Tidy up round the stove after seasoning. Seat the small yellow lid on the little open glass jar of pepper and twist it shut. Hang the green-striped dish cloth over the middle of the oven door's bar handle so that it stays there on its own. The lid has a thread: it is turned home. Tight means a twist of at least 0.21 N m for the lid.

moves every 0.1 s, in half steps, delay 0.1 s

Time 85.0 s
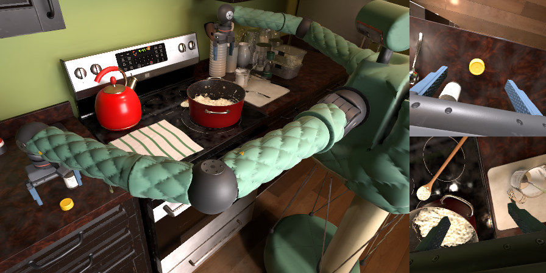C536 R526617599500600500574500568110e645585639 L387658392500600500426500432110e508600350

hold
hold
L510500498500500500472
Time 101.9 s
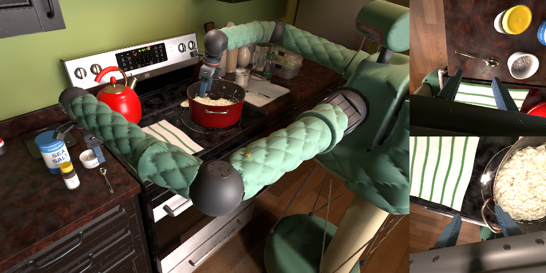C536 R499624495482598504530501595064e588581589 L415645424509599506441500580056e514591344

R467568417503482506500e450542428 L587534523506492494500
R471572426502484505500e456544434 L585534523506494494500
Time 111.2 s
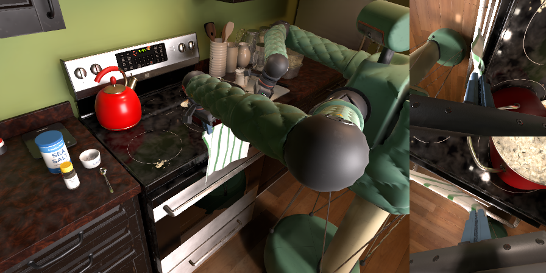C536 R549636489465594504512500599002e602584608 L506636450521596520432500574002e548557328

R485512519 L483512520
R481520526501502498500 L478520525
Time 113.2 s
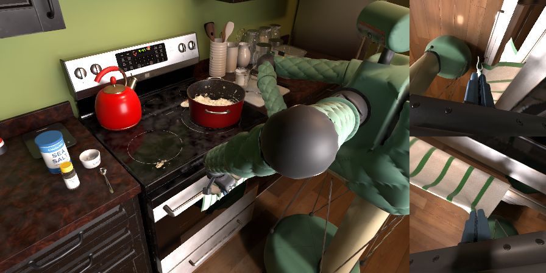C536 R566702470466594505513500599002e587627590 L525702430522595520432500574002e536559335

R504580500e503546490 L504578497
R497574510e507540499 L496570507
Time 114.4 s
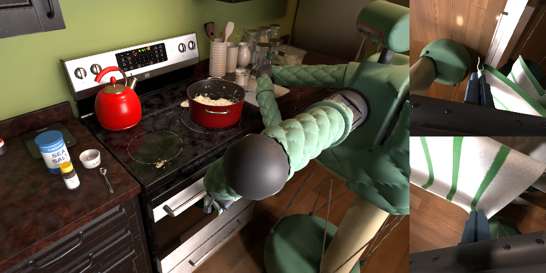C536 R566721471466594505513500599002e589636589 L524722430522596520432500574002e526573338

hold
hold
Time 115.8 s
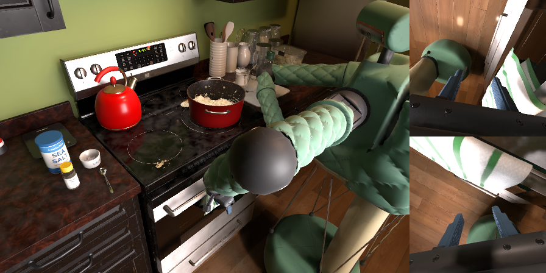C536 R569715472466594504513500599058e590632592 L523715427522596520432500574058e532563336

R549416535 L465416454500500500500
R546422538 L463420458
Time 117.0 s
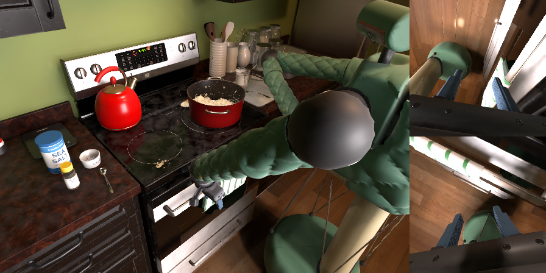C536 R581694482467594504513500599058e595620603 L512694416522596520432500573058e549549332

hold
hold
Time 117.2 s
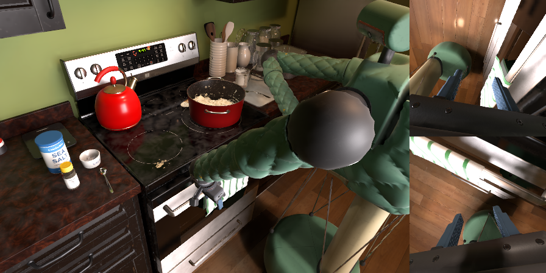C536 R581694482467594504513500599058e595620603 L512694416522596520432500573058e549549332

hold
hold
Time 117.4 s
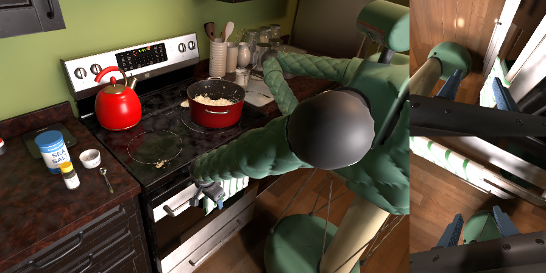C536 R581694482467594504513500599058e595620603 L512694416522596520432500573058e549549332

hold
hold
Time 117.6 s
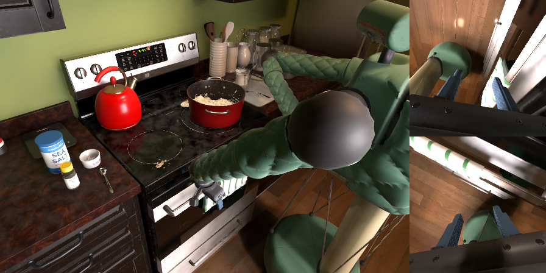C536 R581694482467594504513500599058e595620603 L512694416522596520432500573058e549549332

hold
hold
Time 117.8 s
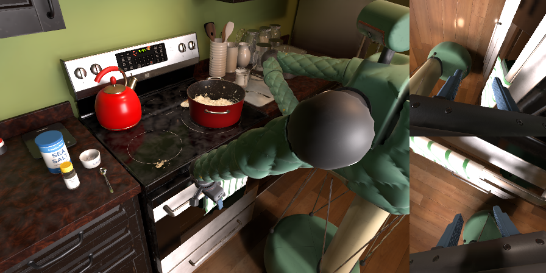C536 R581694482467594504513500599058e595620603 L512694416522596520432500573058e549549332

hold
hold
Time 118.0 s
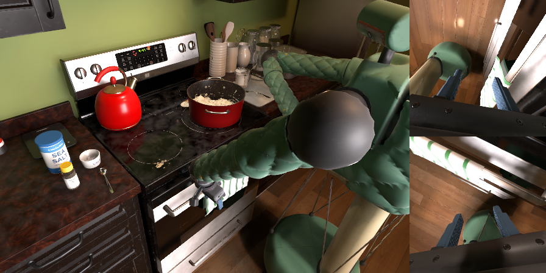C536 R581694482467594504513500599058e595620603 L512694416522596520432500573058e549549332

hold
hold
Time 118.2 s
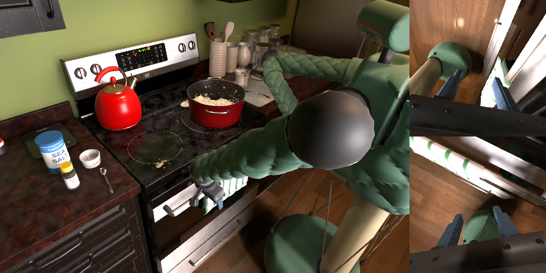C536 R581694482467594504513500599058e595620603 L512694416522596520432500573058e549549332

hold
hold
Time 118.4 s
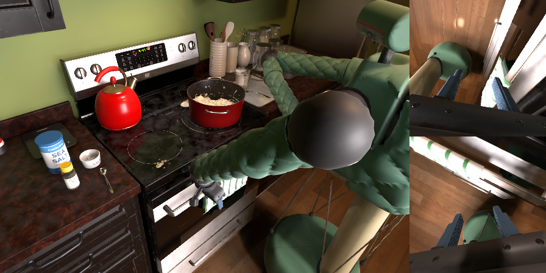C536 R581694482467594504513500599058e595620603 L512694416522596520432500573058e549549332

hold
hold
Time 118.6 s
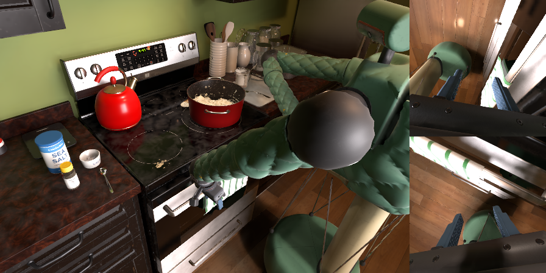C536 R581694482467594504513500599058e595620603 L512694416522596520432500573058e549549332

hold
hold
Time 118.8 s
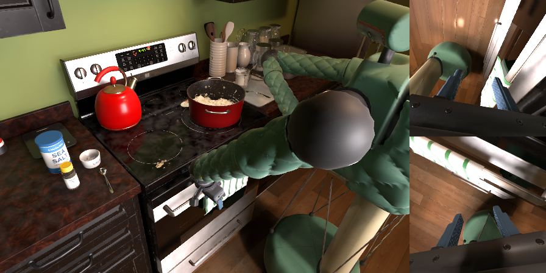C536 R581694482467594504513500599058e595620603 L512694416522596520432500573058e549549332

hold
hold
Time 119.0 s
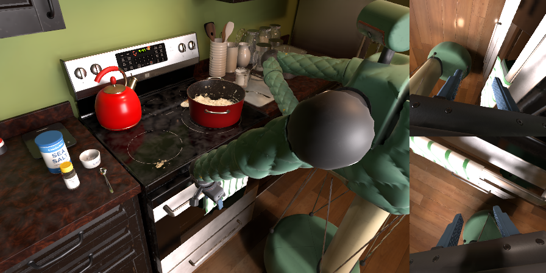C536 R581694482467594504513500599058e595620603 L512694416522596520432500573058e549549332

hold
hold
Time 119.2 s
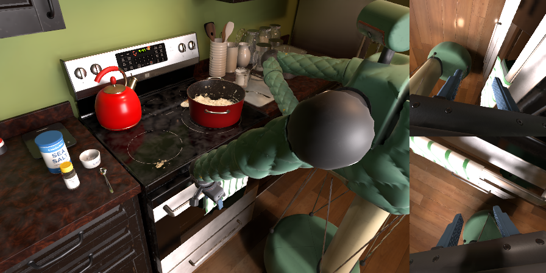C536 R581694482467594504513500599058e595620603 L512694416522596520432500573058e549549332

hold
hold
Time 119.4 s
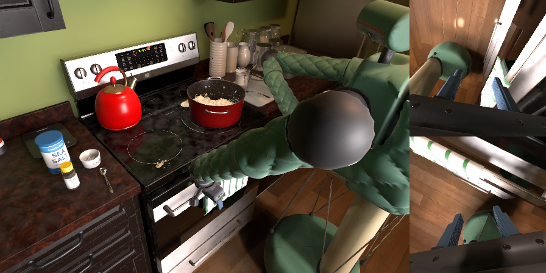C536 R581694482467594504513500599058e595620603 L512694416522596520432500573058e549549332

done
